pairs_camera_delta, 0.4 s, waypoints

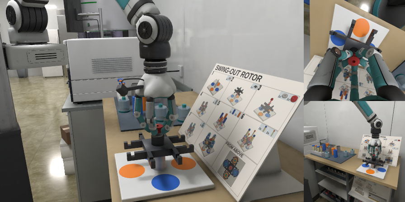R 14 70 649, 3 96 27, 34 -26 90, 25, tips 0 -21 146, 18 -7 146, 12 15 146, -12 17 147, -21 -6 146. Base. Camera 376, -3 -96 -27

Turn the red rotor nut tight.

position x=+0 y=-1 z=-1 rotation rx=+1.4 ry=+46.8 rz=+13.2 grip=-15 thumb thumb_x=+0 thumb_y=+12 thumb_z=-7 index index_x=-19 index_y=+8 index_z=-12 middle middle_x=-13 middle_y=-16 middle_z=-12 ring ring_x=+12 ring_y=-19 ring_z=-13 little little_x=+21 little_y=+5 little_z=-11 | base forward=+0 left=-1 turn_left=+0.0
